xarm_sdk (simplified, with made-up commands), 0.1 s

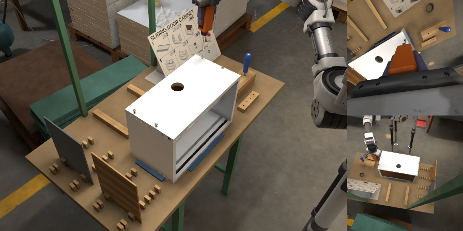R 788 -141 452, 1 0 -100, -27 -96 0, 42. Base. Camera 176 815 1114, 43 -54 -72, -78 -63 1
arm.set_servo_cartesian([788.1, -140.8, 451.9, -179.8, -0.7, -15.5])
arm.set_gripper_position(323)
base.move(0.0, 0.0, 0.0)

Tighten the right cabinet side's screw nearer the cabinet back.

arm.set_servo_cartesian([788.6, -139.5, 444.9, -180.1, -0.7, -15.5])
arm.set_gripper_position(246)
